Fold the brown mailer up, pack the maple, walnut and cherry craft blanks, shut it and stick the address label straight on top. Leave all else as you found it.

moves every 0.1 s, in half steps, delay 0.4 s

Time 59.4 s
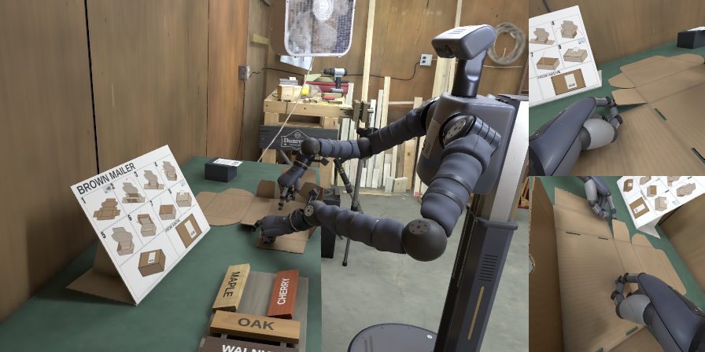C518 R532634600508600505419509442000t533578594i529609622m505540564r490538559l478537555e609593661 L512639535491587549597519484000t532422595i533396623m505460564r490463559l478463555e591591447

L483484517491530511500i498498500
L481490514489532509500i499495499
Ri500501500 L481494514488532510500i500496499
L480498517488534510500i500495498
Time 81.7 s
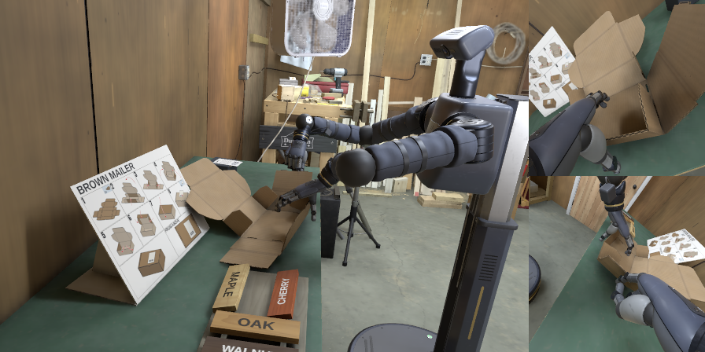C518 R538614621499600495468495405000t533578594i529610622m505540564r490538559l478537555e615582674 L537627557494600500600506496096t492493623i521370607m505376613r488369605l469375583e557561478

R525506544492534497500 L484492414501528502500i500512509m500512507r500513508l501510509e549466392
R524504546490536498500 L486492420501526502500t501497502i500512508m500511505r500512507l500511508
R521506546490536498500 L489492435501522502500t500488503i500513507m500512503r500513504l500510508
R522508547492534497500 L492496454500516500500t500489502i500516504m500511501r500512502l500509506
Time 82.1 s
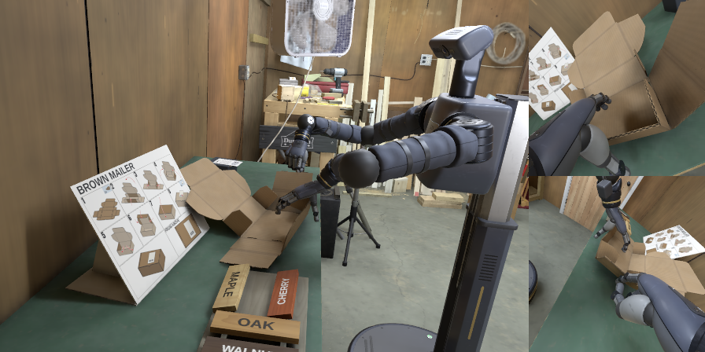C518 R540614625499600492457493410000t533578594i529610622m505540564r490538559l478537555e622582678 L535626551494600500599506488096t512512622i521380615m504384620r488380613l471382592e561558465

R522508547492534497500 L493498467500510500500i500512502m500512500r500512501l500508505
R522508547489534496500 L495498478500506500500t500499500i500509500m500511500r500513500l501507504
R522506544489534496500 Li500504498m500511500r500512500l501507503
R522508541492534497500 Lt500499500i500507499m500512500r500511500l501510504
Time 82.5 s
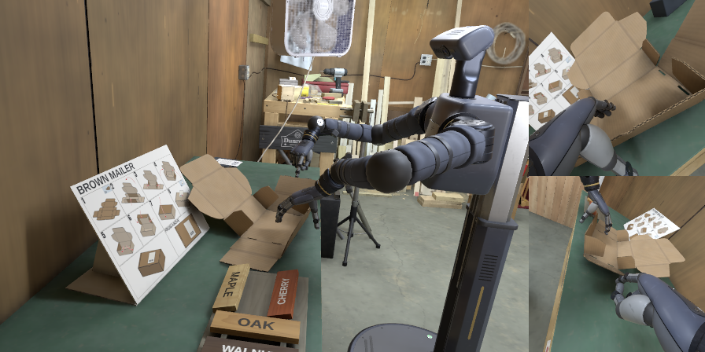C518 R545615634498599486435488425000t533578594i529610622m505540564r490538559l478537555e636580684 L532625535493600502595507470095t515507624i521395624m504398626r488396621l472395602e571553449

R521512540492534497500 Lt500491500i500510500m500512500r500512500l500509503
R519514534490534495500 Lt500489500i500512500m500512500r500512500l500511502
R518520527490534495500 Lt500489500i500511500m500505500r500511500l500513500
R516524518492534494500 Lt500489500i500511500m500505500r500505500l500511500
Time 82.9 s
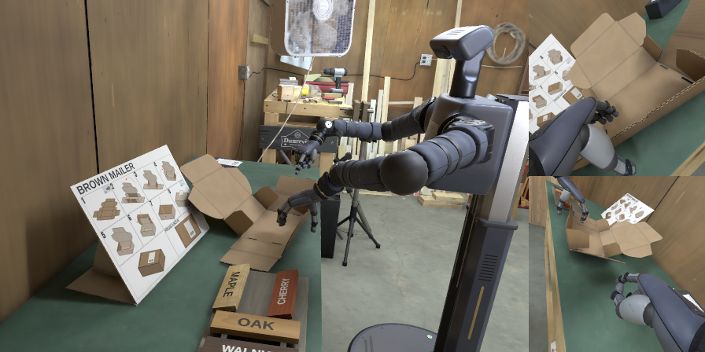C518 R549617644496598479418485445000t533578594i529610622m505540564r490538559l478537555e648576688 L532624531494600502594507466078t515503625i521408625m504413626r488411622l473405607e573552446

R513530510491534492500 Lt500489500i500505500r500503500l500504500
R511534504489534491500 Lt500489500i500504500l500503500
R510538499489534491500 Lt500496499i500504499m500502499
R510540494489534491500 Lt500500499i500501500m500501500l500500499
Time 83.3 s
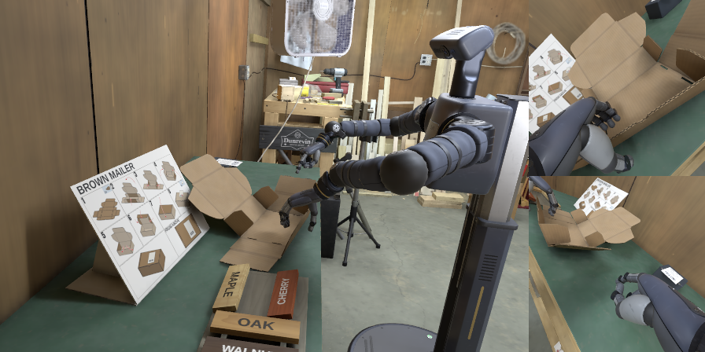C518 R553621651494596474406485469000t533578594i529610622m505540564r490538559l478537555e656570691 L532624531494600502594507466053t515492625i521422626m504425626r488425622l473420609e573552446

R510540494489532494500 Lt500497500i500502500m500501500l500501500
R506528495493522495500 Lt501488498i500505499m500503499
R503510497497510497500 Lt500497501i500499500m500499500
R500502500 Li500498500
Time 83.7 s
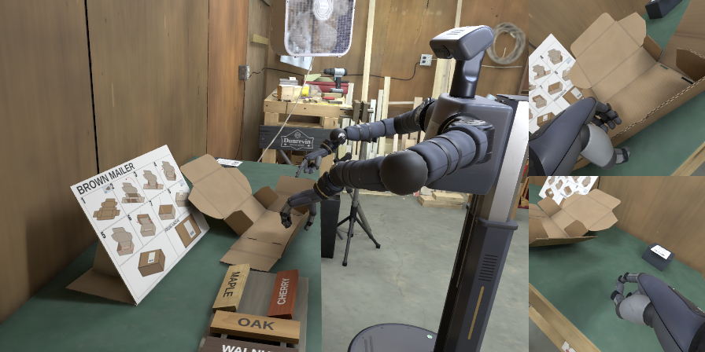C518 R556628651493594468401490495000t533578594i529610622m505540564r490538559l478537555e659570691 L532624531494600502594507466038t515481624i521428625m504428625r488427622l473425609e573552446

hold
Lt500502500
hold
R500498500
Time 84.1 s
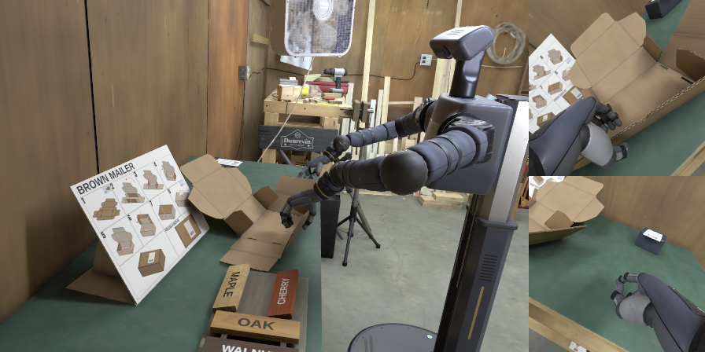C518 R557633650491593465401494508000t533578594i529610622m505540564r490538559l478537555e660572690 L532624531494600502594507466031t515476624i521430625m504429625r488427622l473425609e573552446

R502498499 L503498500
R504498499 L506494500
hold
L503498500
hold
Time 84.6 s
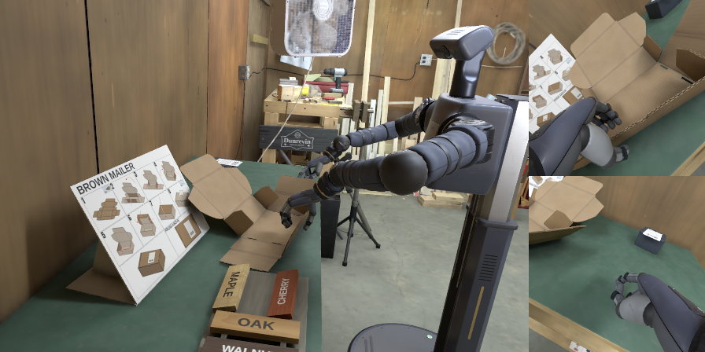C518 R557633650491593465401494508000t533578594i529610622m505540564r490538559l478537555e660572690 L532624531494600502594507466036t515479624i521428625m504427625r488427622l473425609e573552446

hold
Lt500498500i500501500m500502500r500502500l500502500
Lt500495500i500504500m500505500r500505500l500505500
Lt500495500m500505500r500505500
Lt500495500i500504500m500505500r500505500l500505500
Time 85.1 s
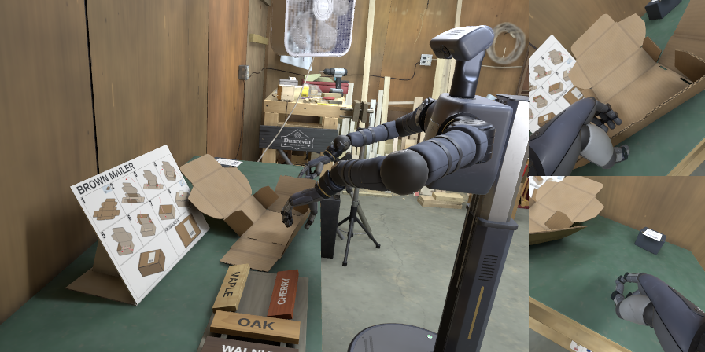C518 R557632650491593465401494508000t533578594i529610622m505540564r490538559l478537555e660572690 L532624531493600502594507466036t515479624i521428625m504427625r488427622l473425609e573552446

Lt500496500i500504500m500505500r500505500l500505500
Lt500496500i500504500m500505500r500505500l500505500
Lt500496500i500504500m500505500r500505500l500505500
Lt500496500i500504500m500505500r500505500l500505500
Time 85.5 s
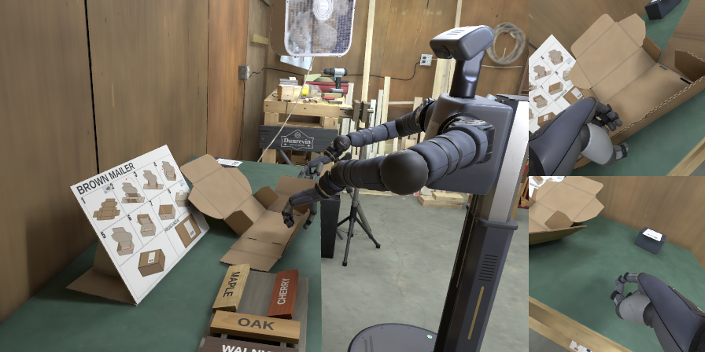C518 R557632650491593465401494508000t533578594i529610622m505540564r490538559l478537555e660572690 L533624531494600502594507466027t515474624i521432625m504432625r488432622l472430609e573552446

Lt500496500i500504500m500505500r500505500l500505500
Lt500496500i500504500m500505500r500505500l500505500
Lt500496500i500505500m500505500r500505500l500505500
Lt500495500i500505500m500505500r500505500l500505500
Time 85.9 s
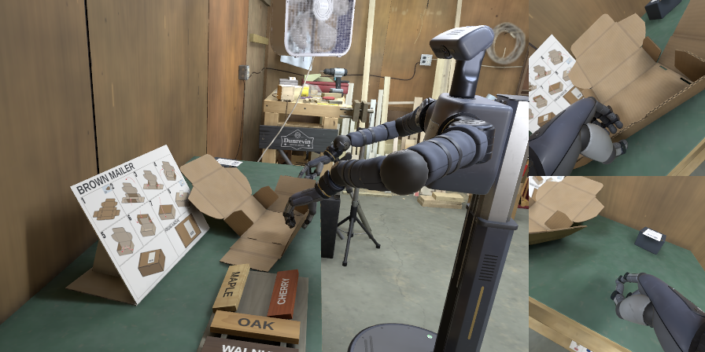C518 R557632650491593465401494508000t533578594i529610622m505540564r490538559l478537555e660572690 L533624531494600502594507466016t515469624i521437625m504439625r488438622l472437609e573552446

Lt500495500i500505500m500505500r500505500l500505500
Lt500495500i500505500m500505500r500505500l501504500
Lt499500500i500505500m500501500
Lt500496499i500501500m500502499r500504500l500504500
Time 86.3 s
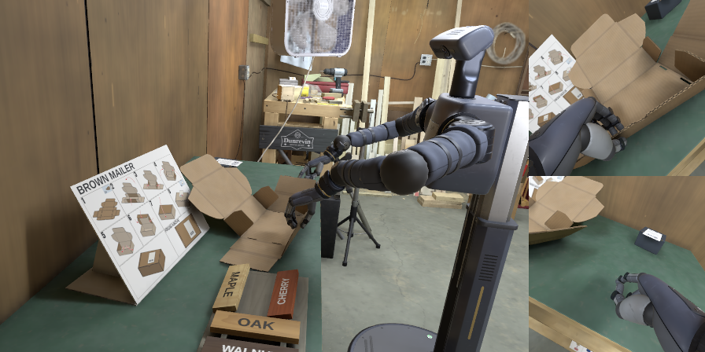C518 R557632650491593465401494508000t533578594i529610622m505540564r490538559l478537555e660572690 L533624531494600502594507466006t515465625i521442625m504445626r488445622l472443609e573552446

Lt502482493i500506497m500505497r500503499l500503500
Lt503470487i499512494m500508496r501504498
Lt504465482i499515492m501510494r501506497
Lt504467484
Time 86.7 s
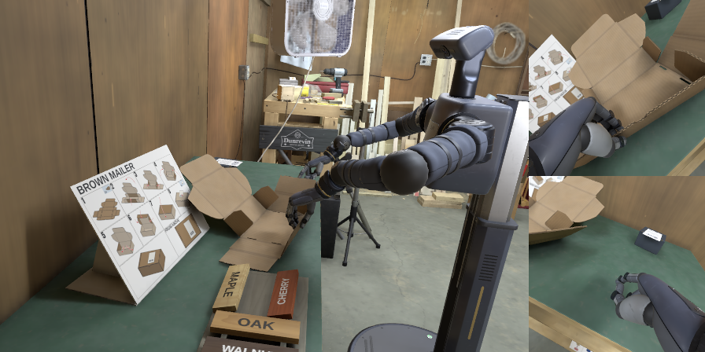C518 R557632650491593465401494508000t533578594i529610622m505540564r490538559l478537555e660572690 L533624531493600502594507466002t515464625i521447626m504447626r487449622l472447609e573552446

L500500500i498515493m501510495l500501500
Lt503467483
hold
hold
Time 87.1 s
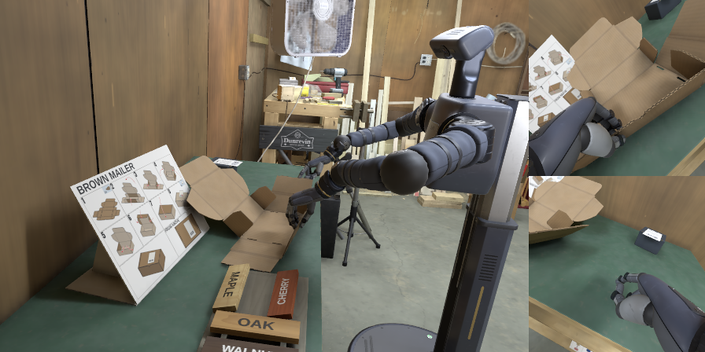C518 R557632650491593465401494508000t533578594i529610622m505540564r490538559l478537555e660572690 L532624531493600502594507466000t516461624i524448624m505448625r487449622l472450609e573552446

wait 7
L500502500
L500504500
L500506500r501507497
L500506500
L505504506
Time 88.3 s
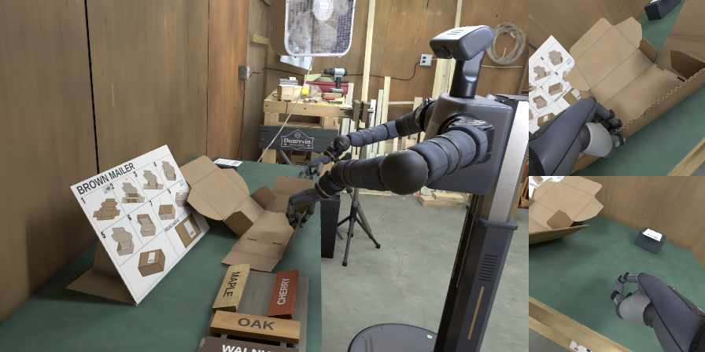C518 R557632650491593465401494508000t533578594i529610622m505540564r490538559l478537555e660572690 L532624531493600502594507466000t516460624i522448625m504448625r487449622l472451609e573552446

L510502515500496500500
L518500530500494500500
L525500544500492500500e467508541
L526500554500490500500e459506554
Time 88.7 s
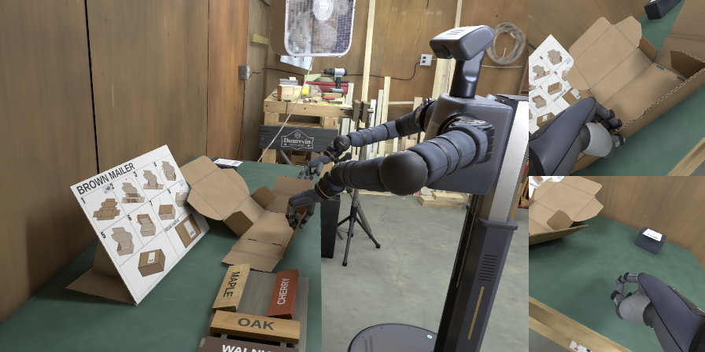C518 R557632650491593465401494508000t533578594i529610622m505540564r490538559l478537555e660572690 L533625532493600502594507466000t516461624i522448625m504448625r487449622l472451609e573553446

L522500560500490500500
L522500563502490499500
L521500564502490499500i497517492r502506497
L519500562499490498500
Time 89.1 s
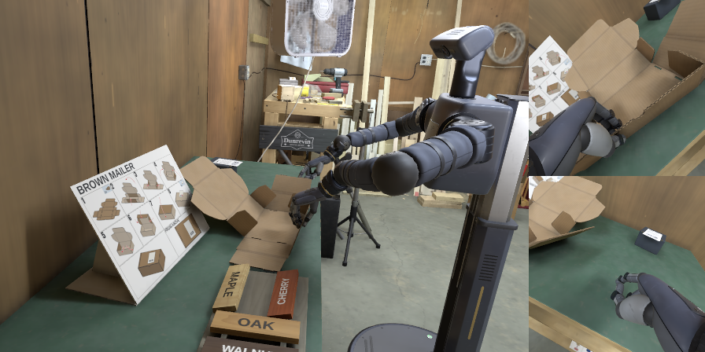C518 R557632650491593465401494508000t533578594i529610622m505540564r490538559l478537555e660572690 L537625539493600502595507470000t516460624i522448625m504448625r487450622l472451609e567555454

L517500562499490498500e470514579
L517500559500490500500t500468483i495518490m500507496r500502499e476512576
L516498555500492500500e482512568
L515500542500494500500e489514552
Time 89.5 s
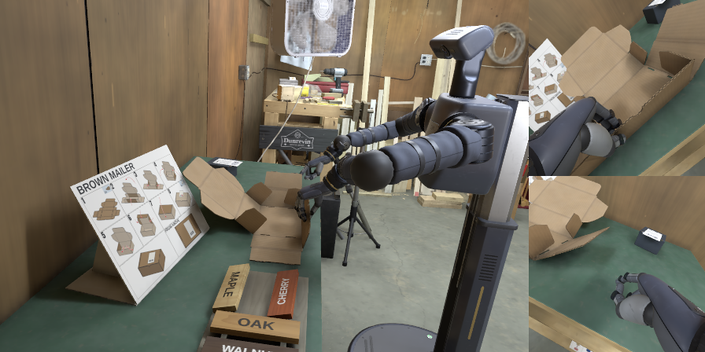C518 R557632650491593465401494508000t533578594i529610622m505540564r490538559l478537555e660572690 L541625552493600502597507477000t517460624i524447625m504450625r488453621l472451609e559559469

L509500529500496500500i500518492e493508538
L505502515
L501504504
L500504500
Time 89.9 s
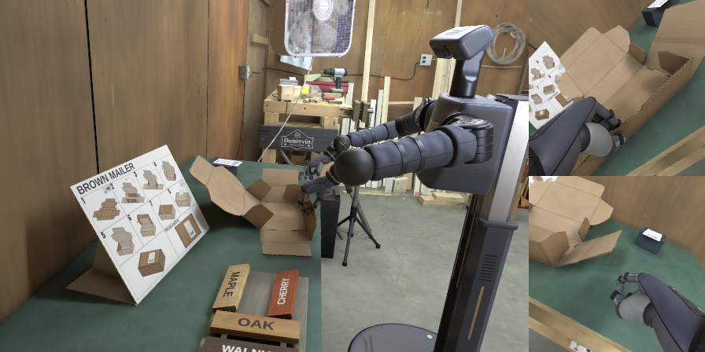C518 R557632650491593465401494508000t533578594i529610622m505540564r490538559l478537555e660571690 L545625565493600501598507484000t516460624i519447625m503449625r488453621l472451609e555562483

hold
hold
R500470516501498502500 L500502500500504500500
R502436527503496500500 L500500500500508500500t501470484
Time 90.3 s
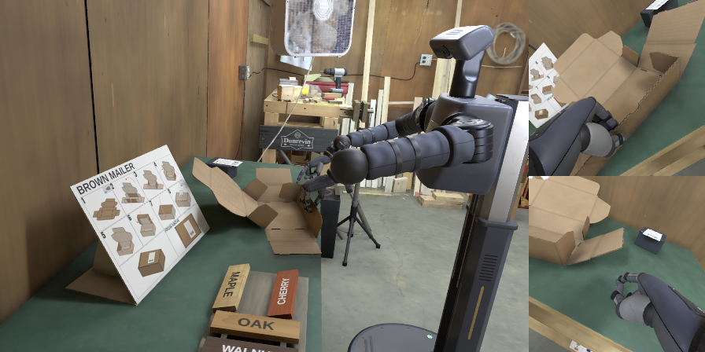C518 R557632650491593465401494508000t533578594i529610622m505540564r490538559l478537555e660572690 L546625567493600501599507485000t516459624i516446625m503449625r488453620l472451609e555562486

R500410521508492501500 L500500500500512500500
R497400505514488501500 L502500499500514500500
R492394491517484501500 L500500497500516500500i503520491
R486400475517480498500 L499500498500518500500t500471485
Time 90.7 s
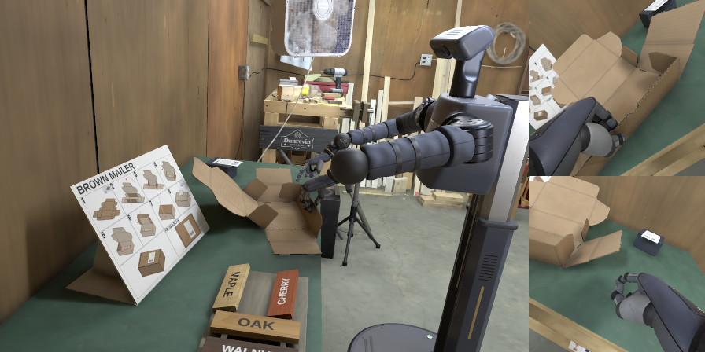C518 R558626653491594466400493507000t533578594i529610622m505540564r490538559l478537555e661566692 L546625568493600501598507482000t516459624i516446625m503450625r488454620l472451609e555562485

R475420453519476497500e438538493 L499500498500520500500
R462442435517472496500 L500502500502520499500t497470485m501505498
R453466421518468493500 L500502500500518497500
R450482411518468490500 L500502500499516498500
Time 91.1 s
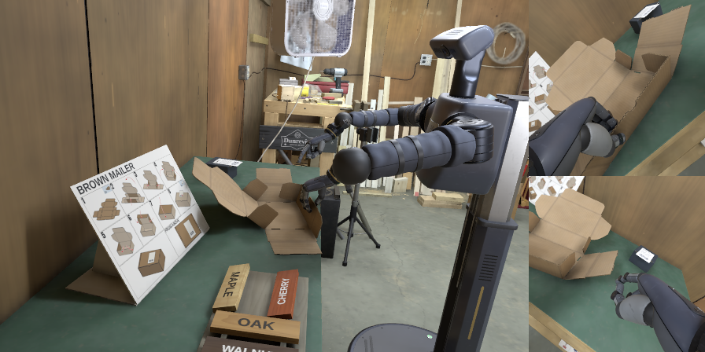C518 R556604652494597476400493495000t533578594i529610622m505540564r490538559l478537555e658561693 L546625567493600502595508471000t518459624i520445626m503451624r488455620l472451609e555561482

R448492405516468488500 L500502500500514500500
R448494405515468490500 L500502500502512499500
R449494404516468491500 L500502500502508499500t495470484i499520490m501502499
R450494408516468491500 L500502500500506500500
